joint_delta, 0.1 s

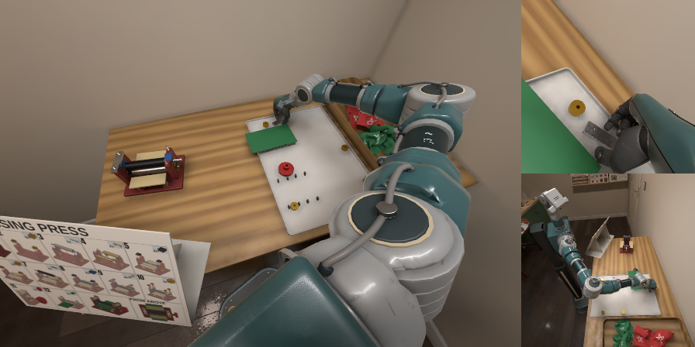R joints 59 76 -79 80 79 -33 11, 558 -480 819, 1 0 -100, 100 -3 1, 16, tips 15 25 124, 15 68 126, 6 44 74, -10 40 66, -21 39 59. Torso joints 674. Base. Head -36 58. Camera 108 -47 1381, 43 -31 -85, -59 -80 0

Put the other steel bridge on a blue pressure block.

R500500500500500500500495t501504500i500495500m500500500r500500500l500501500 B500500500
